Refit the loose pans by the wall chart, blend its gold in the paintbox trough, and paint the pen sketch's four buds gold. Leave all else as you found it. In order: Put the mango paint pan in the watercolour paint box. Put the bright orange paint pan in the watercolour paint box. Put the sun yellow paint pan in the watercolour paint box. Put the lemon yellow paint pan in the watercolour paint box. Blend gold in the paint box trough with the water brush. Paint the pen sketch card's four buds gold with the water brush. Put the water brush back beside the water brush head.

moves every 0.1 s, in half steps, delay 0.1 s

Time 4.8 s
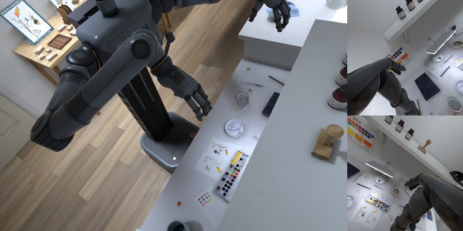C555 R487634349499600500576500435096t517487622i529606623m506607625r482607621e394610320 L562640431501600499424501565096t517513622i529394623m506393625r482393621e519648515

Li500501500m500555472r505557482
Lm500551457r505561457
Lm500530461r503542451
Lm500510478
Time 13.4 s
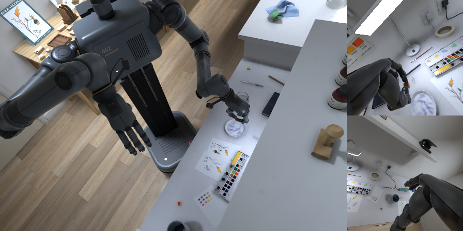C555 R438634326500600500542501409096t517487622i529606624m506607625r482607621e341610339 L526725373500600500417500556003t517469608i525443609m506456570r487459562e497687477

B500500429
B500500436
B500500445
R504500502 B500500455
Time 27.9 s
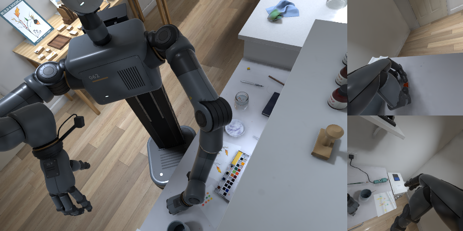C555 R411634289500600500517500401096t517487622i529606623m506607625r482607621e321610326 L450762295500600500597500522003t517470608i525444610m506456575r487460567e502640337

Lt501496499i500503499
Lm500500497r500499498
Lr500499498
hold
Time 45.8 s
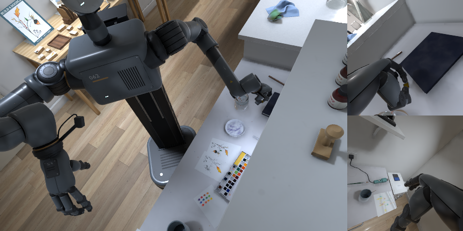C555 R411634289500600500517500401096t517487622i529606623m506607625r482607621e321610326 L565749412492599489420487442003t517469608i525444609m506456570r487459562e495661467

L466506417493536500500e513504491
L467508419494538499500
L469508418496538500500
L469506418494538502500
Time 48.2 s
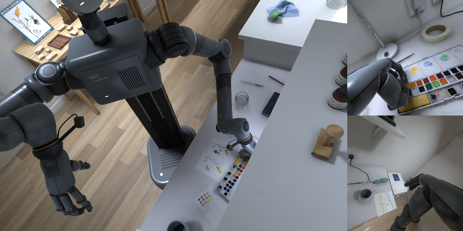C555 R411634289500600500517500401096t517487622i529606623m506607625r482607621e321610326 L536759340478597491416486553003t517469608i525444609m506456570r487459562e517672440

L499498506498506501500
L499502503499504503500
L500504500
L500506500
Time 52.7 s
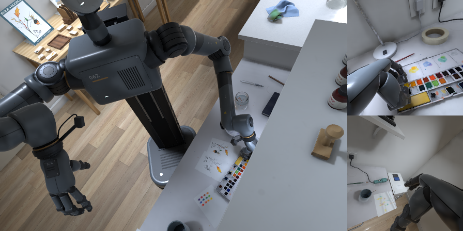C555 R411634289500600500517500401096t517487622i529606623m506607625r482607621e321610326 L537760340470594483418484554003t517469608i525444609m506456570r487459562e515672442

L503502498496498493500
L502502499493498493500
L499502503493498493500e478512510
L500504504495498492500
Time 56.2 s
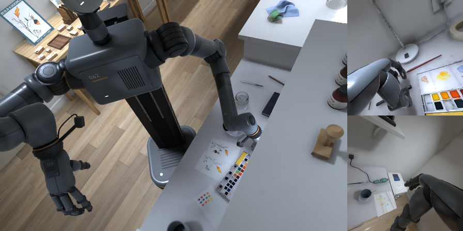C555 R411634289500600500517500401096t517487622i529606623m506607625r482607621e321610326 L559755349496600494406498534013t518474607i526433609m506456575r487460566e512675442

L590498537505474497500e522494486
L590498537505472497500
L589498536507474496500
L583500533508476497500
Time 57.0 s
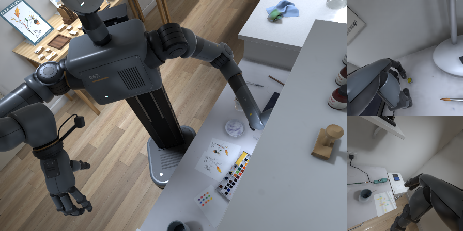C555 R411634289500600500517500401096t517487622i529606623m506607625r482607621e321610326 L587756361499600501400499506013t518474607i526433609m506456575r487460566e517675435

hold
L500500500
L502502499
L513508494
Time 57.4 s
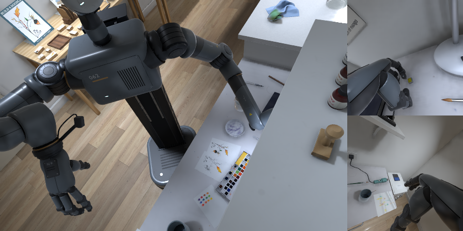C555 R411634289500600500517500401096t517487622i529606623m506607625r482607621e321610326 L588757361500600500400500506013t518474607i526433609m506456575r487460566e517675434

L524516489
L526518488
L521518492
L512518497e508502483
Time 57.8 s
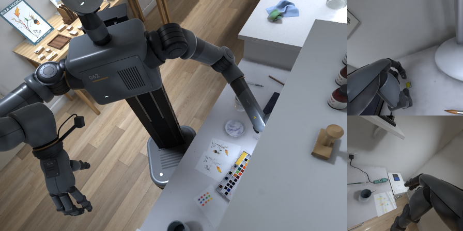C555 R411634289500600500517500401096t517487622i529606623m506607625r482607621e321610326 L592760359500600501400500506013t518474607i526433609m506456575r487460566e518676430

L504516500
L500508500
hold
L500500500
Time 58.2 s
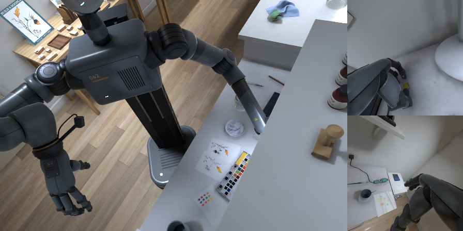C555 R411634289500600500517500401096t517487622i529606623m506607625r482607621e321610326 L593763359500600500400500506013t518474607i526433609m506456575r487460566e519677427

hold
Lt500498500i500503500
Lt500495500i500505500
hold
Li500505500
Li500505500
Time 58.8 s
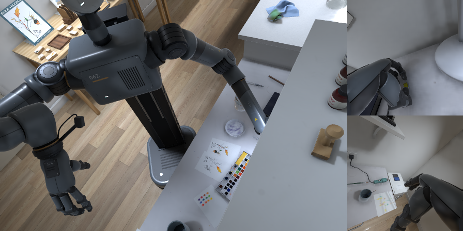C555 R411634289500600500517500401096t517487622i529606623m506607625r482607621e322610326 L593763359500600500400500506007t518470607i525437609m506456575r487460566e519677427

Lt500499500i500505500
Lt500498500i500505500
Lt499500500i500503500
Lt500500499i500501499m500500499r500500499
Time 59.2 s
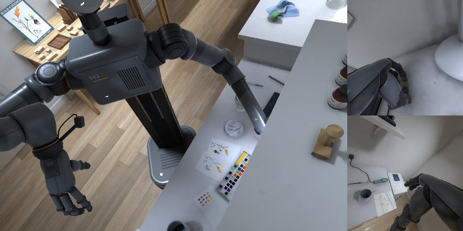C555 R411634289500600500517500401096t517487622i529606623m506607625r482607621e322610326 L593763359500600500400500506004t517469608i525442609m506456575r487460566e519677427

Lm500500497r500500498
Lt501497499i500503499r500500497
Lm500500497
Lm500500498r500499498
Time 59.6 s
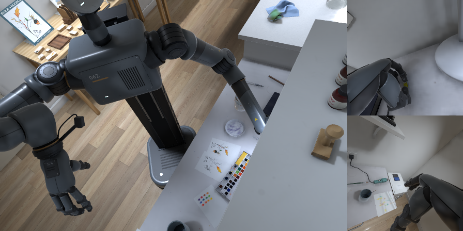C555 R411634289500600500517500401096t517487622i529606623m506607625r482607621e322610326 L593763359500600500400500506004t517470607i525443609m506456572r487460564e519677427

Lt500498500i500502499m500500498
hold
L498500501
L493490507
L486478511
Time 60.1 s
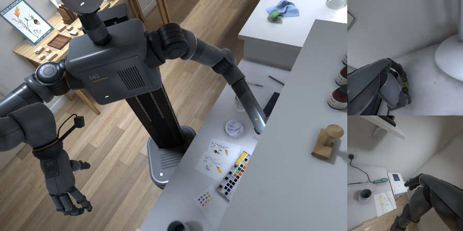C555 R411634289500600500517500401096t517487622i529606623m506607625r482607621e321610326 L593762359500600500400500506004t517470608i525443609m506456570r487459563e519677429

L481472512
L478476510498504501500
L476484503498516501500
L475490497498528501500
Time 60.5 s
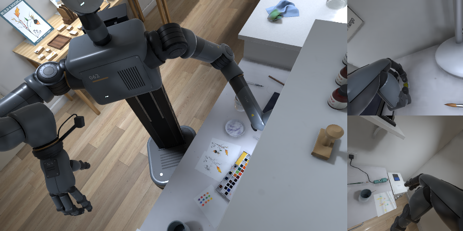C555 R411634289500600500517500401096t517487622i529606623m506607625r482607621e322610326 L588757361500600500400500509004t517470608i525443609m506456570r487459563e518674435

L471494492497534502500
L469496492495536503500
L467496490494536502500
L467496490494538502500e512470523
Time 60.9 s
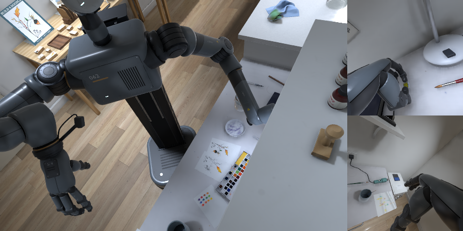C555 R411634289500600500517500401096t517487622i529606623m506607625r482607621e322610326 L582756360499600498406499533003t517470608i525443609m506456570r487459563e519670442

L467496490497538502500e517466520
L467494490497536502500e517468515
L466496488494536502500e518468513
L467496490494538502500t501497499e520466509
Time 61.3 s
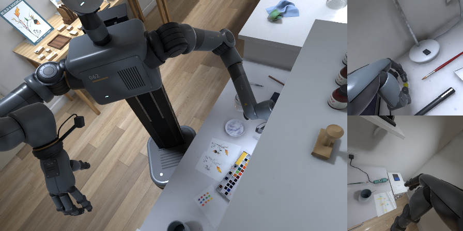C555 R411634289500600500517500401096t517487622i529606623m506607625r482607621e321610326 L575755357497600495419500558003t517470608i525443609m506456570r487459563e522663445

L469496492497538502500
L469496489497536502500
L467498490495536503500
L467498490495538503500
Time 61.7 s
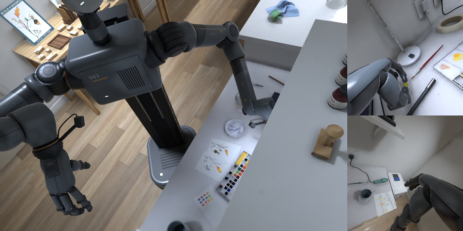C555 R411634289500600500517500401096t517487622i529606623m506607625r482607621e321610326 L568754355494600493438502578003t517469608i525443609m506456570r487459563e527656445

L467498490495538503500
L469496489496536500500
L470498491496536500500
L469500489495538503500
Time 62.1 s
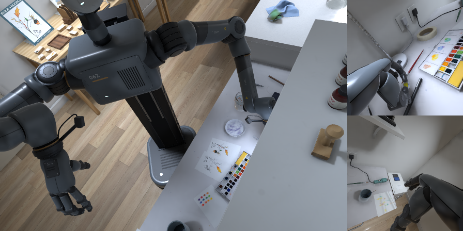C555 R411634289500600500517500401096t517487622i529606623m506607625r482607621e321610326 L561754352492599492462504592003t517469608i525443609m506456570r487459563e533649442

L469500489495536503500
L469500489497536502500
L467500490497538502500
L469500489497538502500
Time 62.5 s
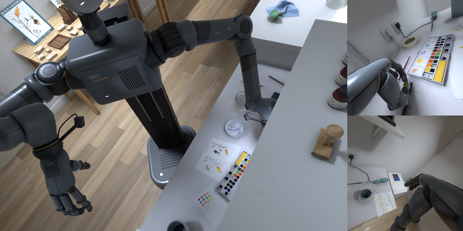C555 R411634289500600500517500401096t517487622i529606623m506607625r482607621e321610326 L554754350488599492489507599003t517469608i525443609m506456570r487459563e538644434

L469502489497536502500
L469502489495536503500
L469500489494538502500
L469500489496538500500
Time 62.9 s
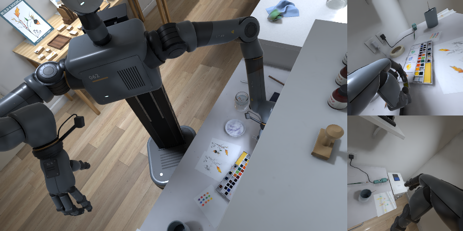C555 R411634289500600500517500401096t517487622i529606623m506607625r482607621e321610326 L547754347485599492517510598003t517469608i525443609m506456570r487459563e541643427

L469502489497536502500
L471504488497536502500
L476504489497532502500
L486506490497526502500
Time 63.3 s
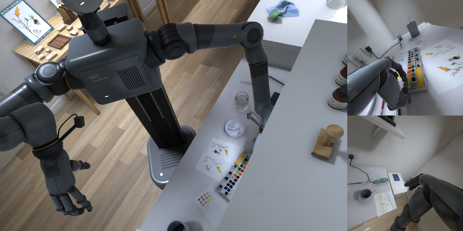C555 R411634289500600500517500401096t517487622i529606623m506607625r482607621e321610326 L540755345483598494543513589003t517469608i525443609m506456570r487459563e543644419

L497514488498514501500
L503520486
L502514492
hold
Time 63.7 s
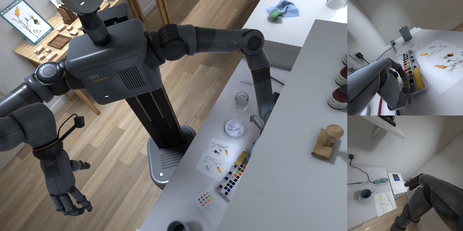C555 R411634289500600500517500401096t517487622i529606623m506607625r482607621e321610326 L540758342481598495551514585003t517469608i525443609m506456570r487459563e542648416

L499500498
hold
L500500500
L501500502501504502500
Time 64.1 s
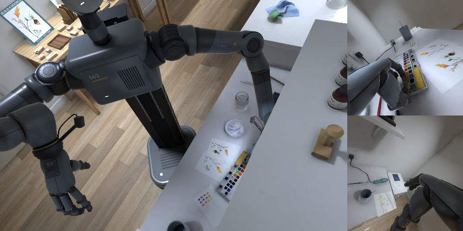C555 R411634289500600500517500401096t517487622i529606623m506607625r482607621e321610326 L540758342481598495551514585003t517469608i525443609m506456570r487459563e542648415

L501498502499506503500
L500498500499506503500
L498498501499506503500
L498500501
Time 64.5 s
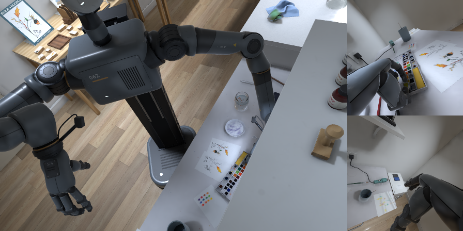C555 R411634289500600500517500401096t517487622i529606623m506607625r482607621e321610326 L540758342480598495553515583003t517469608i525443609m506456570r487459563e542649414

L500504500
L500506500
L500506500
hold
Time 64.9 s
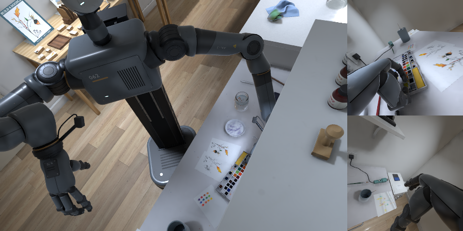C555 R411634289500600500517500401096t517487622i529606623m506607625r482607621e321610326 L539759342479598495554516582003t517469608i525443609m506456570r487459563e542649414

L500502500
L502500499499500498500
L503500498497500495500
L503502498496498493500
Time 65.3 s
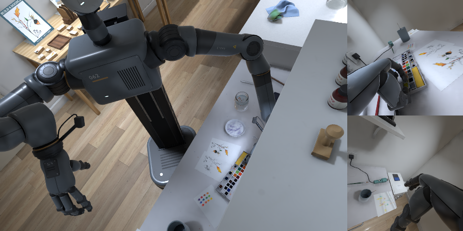C555 R411634289500600500517500401096t517487622i529606623m506607625r482607621e321610326 L540759342480598495555516582003t517469608i525443609m506456570r487459563e542650414

L500504500493498493500
L501502502492498491500
L502502506495498492500
L502502503498500494500
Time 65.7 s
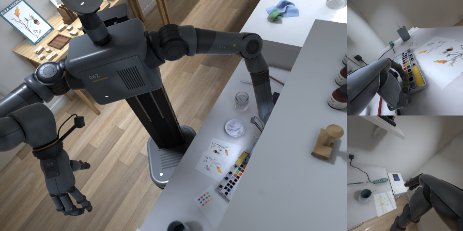C555 R411634289500600500517500401096t517487622i529606623m506607625r482607621e321610326 L540760342486598490554516582003t517469608i525443609m506456570r487459563e541650417

L501502502503500493500
L500502500510500489500
L497502499513500487500
L496504498514500489500
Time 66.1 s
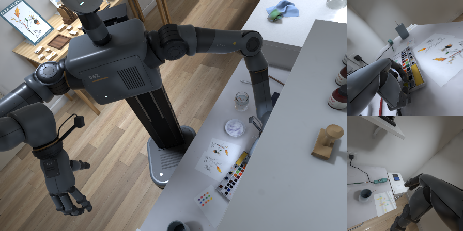C555 R411634289500600500517500401096t517487622i529606623m506607625r482607621e321610326 L541760342493600494555509583003t518469608i525442609m506456570r487459563e542647416

L497504499513500491500
L499502498508500495500
hold
hold
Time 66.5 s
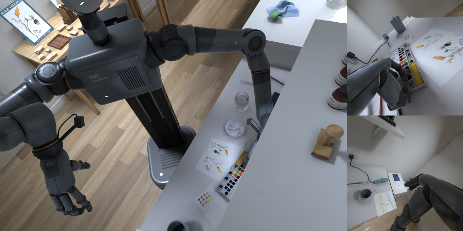C555 R411634289500600500517500401096t517487622i529606623m506607625r482607621e321610326 L541760342498600502555499583003t517469607i525442609m506456570r487459563e543645413

Lt501499499i500502499
Lt500499500i500501500
Lt500501500i500499500
L500500500t500502500i500498500
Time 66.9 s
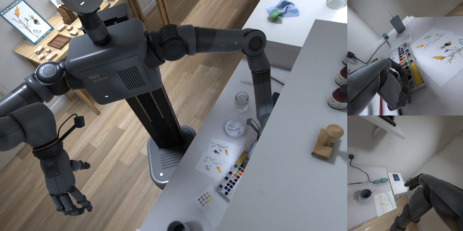C555 R411634289500600500517500401096t517487622i529606623m506607625r482607621e321610326 L541760342498600502555500583003t518469607i525442610m506456570r487459563e543645413

Lt500503500i500497500
Lt500503500i500497500
Lt500506501i501493500m500500501r500500501
Lt500508502i501493500m500500503r500501502
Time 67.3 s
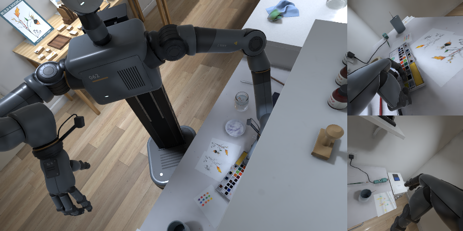C555 R411634289500600500517500401096t517487622i529606623m506607625r482607621e321610326 L541761342498600502555500583008t517472607i525438609m506456570r487459563e543645413

Lm500500504r500501503
Lt499506500
Lm500500502r500500502
Lt500501500
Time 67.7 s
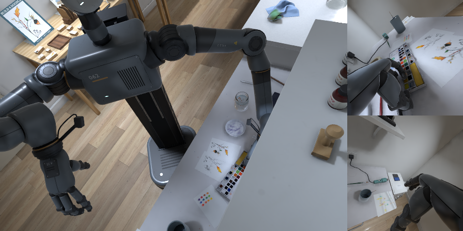C555 R411634289500600500517500401096t517487622i529606623m506607625r482607621e321610326 L540761342498600502555500583019t517480608i526433610m506456574r487460566e543645413

Lt500496500m500500501
Lt500495500
hold
L498498501
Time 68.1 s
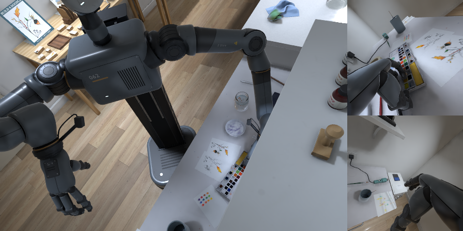C555 R411634289500600500517500401096t517487622i529606623m506607625r482607621e321610326 L541761342498600502555500583015t517476608i526433610m506456575r487460566e543645413

L491484508
L485470517500498500500
L491472520500490500500
L499478517500482500500
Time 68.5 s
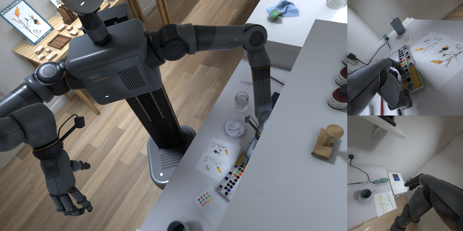C555 R411634289500600500517501401096t517487622i529606623m506607625r482607621e321610326 L539756345498600501553500585014t517475608i526433610m506456575r487460566e544640417

L511484517502472499500
L517488515502464499500
L520492516500462500500
L520492516499462498500
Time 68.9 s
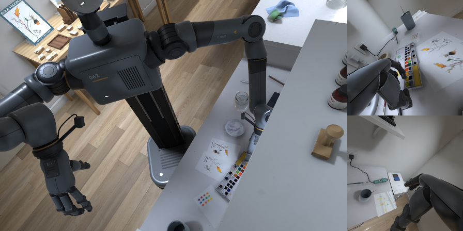C555 R411634289500600500517501401096t517487622i529606623m506607625r482607621e321610326 L542753348498600502530499595014t517475608i526433610m506456575r487460566e543637425

L520492516499462498500
L520492516500462500500
L521490515502462499500
L521490515501462497500
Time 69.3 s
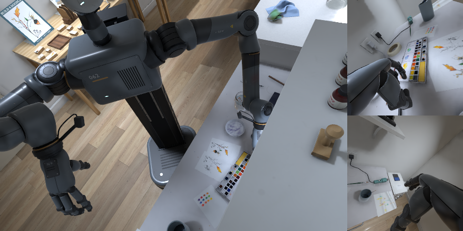C555 R411634289500600500517501401096t517487622i529606623m506607625r482607621e321610326 L546751352498600501502499600014t517475608i526433610m506456575r487460566e539639435

L521492515499464498500
L522492517499462498500
L521490515501462497500
L520490516502462499500
